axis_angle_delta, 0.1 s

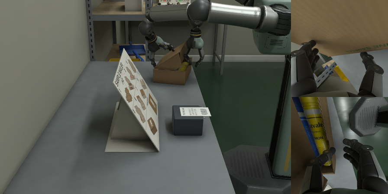R 439 16 95, 0 -1 -100, -100 8 0, 20, tips 0 -20 145, 23 18 147, 0 18 146, -23 18 147. L 619 -3 116, -30 -54 -78, 57 55 -60, 114, tips 0 67 145, 23 -68 146, 0 -65 147, -23 -65 147. Base. Camera 391 1701 624, 17 -90 -40, -98 -18 -1

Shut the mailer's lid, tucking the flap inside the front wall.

right position: -0.5 0.1 -1.9; rotation: 0.35 0.82 -0.46 0.2; gripper: 2.1; thumb: 0.0 -0.1 0.0; index: 0.0 0.0 0.0; middle: 0.0 0.0 0.1; ring: 0.0 0.0 0.0
left position: -1.0 0.2 -0.7; rotation: 0.24 -0.84 -0.48 8.4; gripper: 11.4; thumb: 0.0 -0.1 0.0; index: 0.0 0.2 0.1; middle: 0.0 0.0 0.0; ring: 0.0 0.0 0.0
base: 0.0 0.0 0.0
